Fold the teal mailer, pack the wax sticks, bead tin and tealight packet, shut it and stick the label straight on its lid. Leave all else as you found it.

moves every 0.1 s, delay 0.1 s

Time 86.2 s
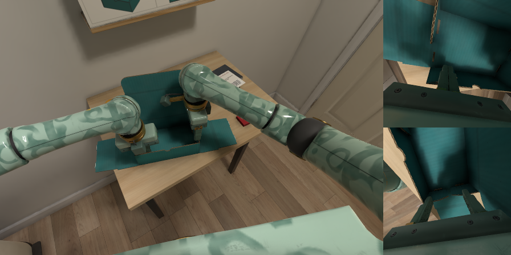C555 R505631344500600501476499597070e567585308 L467638324510599503597490522000e403571281 E490555

L500491502
L500480504
L499474506
L499474506
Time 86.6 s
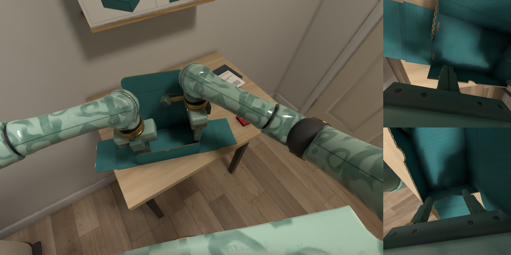C555 R505631344500600501477499597070e567585308 L467632324510599503597490522000e403569282 E490555

L499484504
hold
hold
hold
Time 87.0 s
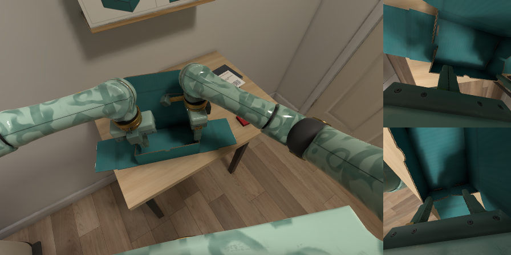C555 R505631344500600501477499597070e567585308 L467627325510599503597490522000e402565284 E490555

hold
hold
L500501502
hold
L500501502
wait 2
L481502502500500501540
L462503502499500502500
L454504501499500502500
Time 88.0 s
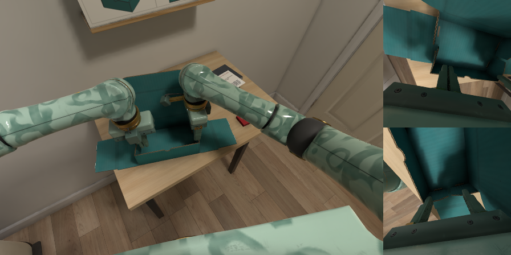C555 R504631344500600501477499597070e566585308 L463627326509600503597490522017e399564283 E490555

L453506500499500503500
L454508499499500503500
L454510499499500503500
L454512499499500503500
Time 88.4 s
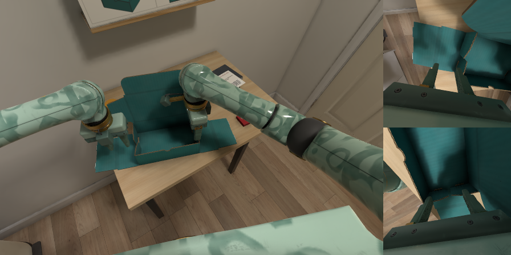C555 R505631344500600501477499597070e567585308 L444629325506600502597494522040e389563274 E490555

L455514498499499503500
L456517498499499503500
L458519499499500503500
L463522499499500503500
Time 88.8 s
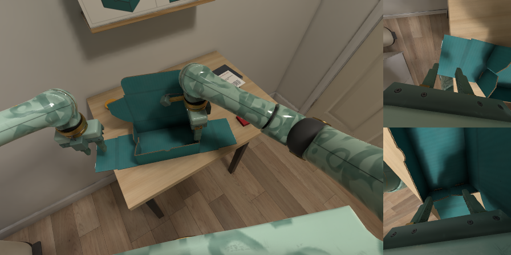C555 R505631344500600501477499597070e567585308 L424635324502600501597498523040e383562266 E490555

L469522499500500503500
L482514500
hold
hold
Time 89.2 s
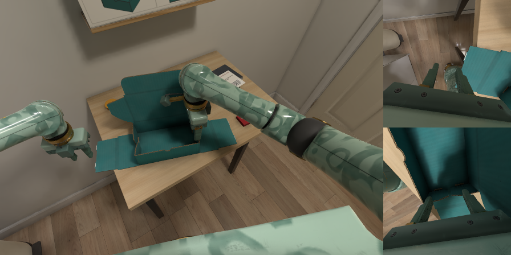C555 R505631344500600501477499597070e567585308 L411643323498600500597501523040e381564262 E490555

hold
R501513500 L501507501
L502513501
L502513501
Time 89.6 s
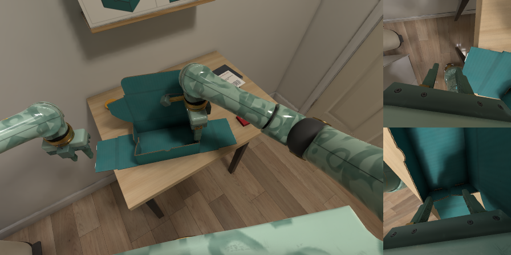C555 R505631344500600501477499597070e567585308 L411645322498600500597502523040e382565262 E490555

L502508502
L503505502
L505502502
L506501502
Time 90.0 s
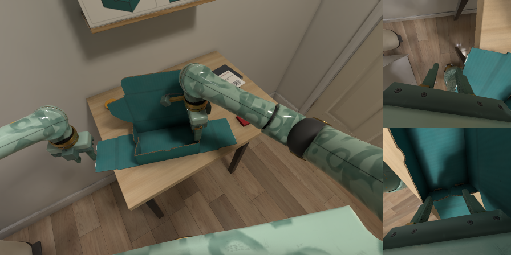C555 R505631344500600501477499597070e567585308 L412648323498600500597502523040e383567262 E490555

L505499502
L504496502
L505492502
L506486502
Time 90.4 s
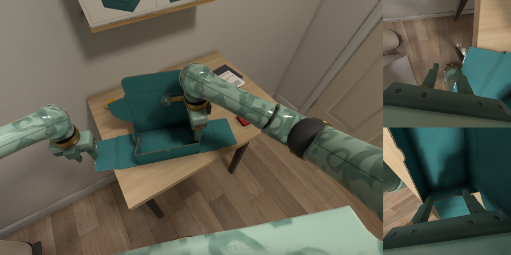C555 R505631344500600501477499597070e567585308 L413647323498600500597502523039e384567263 E490555

L509482503
L513480504
L517480505
L523482506
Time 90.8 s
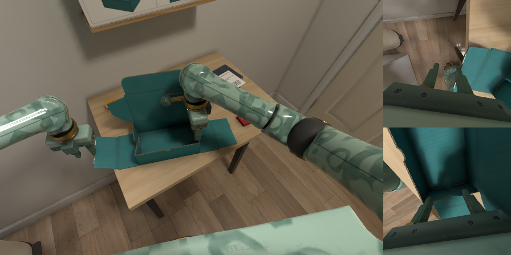C555 R505631344500600501477499597070e567585308 L416639324497600500597503523038e383564264 E490555

L528485507
L532491508500500498500
L528497508500500498500
L501495502500500497500
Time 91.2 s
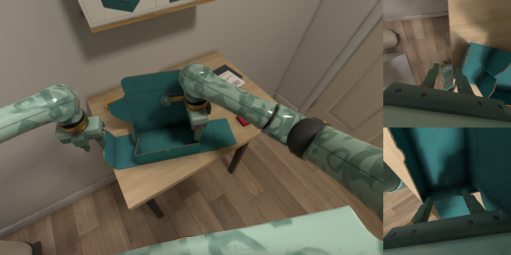C555 R505631344500600501477499597070e567585308 L425633326498600500597501523039e385562269 E490555

L472495495
L461507492500500498500
L464520493
L477530496500500499500
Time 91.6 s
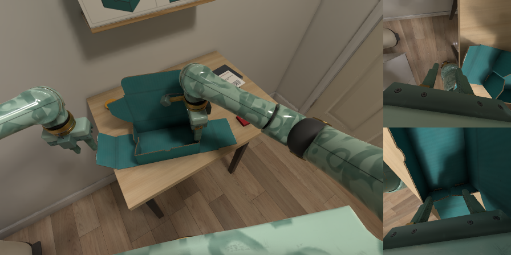C555 R505631344500600501477499597070e567585308 L416634324502600500597498523040e381561264 E490555

L491534499501500499500
L503526502502500499500
L509515503503500498500
L515505504503500495500
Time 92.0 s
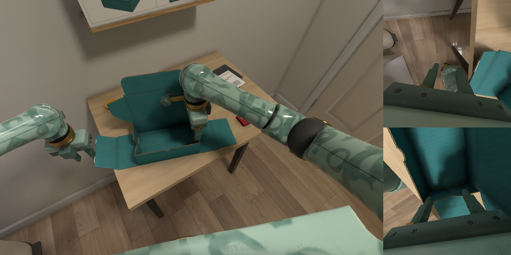C555 R505631344500600501477499597070e567585308 L413646323504600502597495523040e382566260 E490555

L520499506504500492500
L522497506505500489500
L521496506505500487500
L520496505505499485500
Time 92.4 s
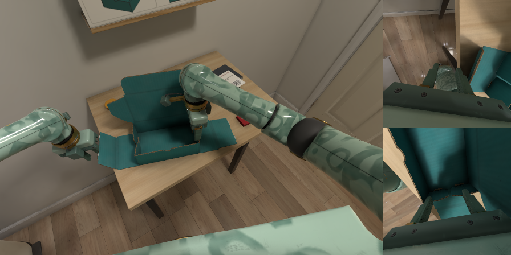C555 R505631344500600501477499597070e567585308 L422646325518598509596481522040e382568259 E490555

L517496505506499485500
L515496505505499488500
L514495504504499490500e497500495
L513493504505499488500
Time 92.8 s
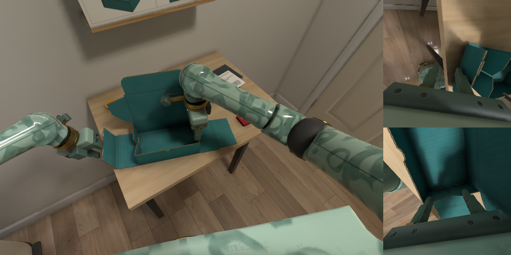C555 R505631344500600501477499597070e567585308 L429644327536592517589461521039e381570255 E490555

L514491504506499486500
R500510500 L517490504507499484500
R500508500 L519489505507498483500
R499506500 L520489505506498486500
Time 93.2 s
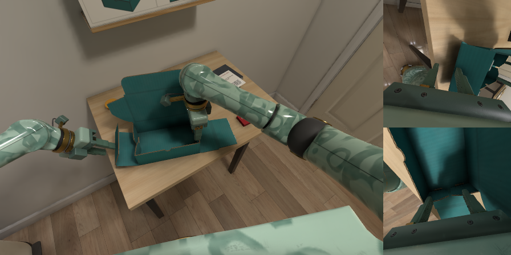C555 R505631343500600501477499597070e567585308 L434639328554580526578441518039e380570251 E490555

R499504499 L522490505505498489500
L524492505504499492500
L525494505502500495500
L525497505
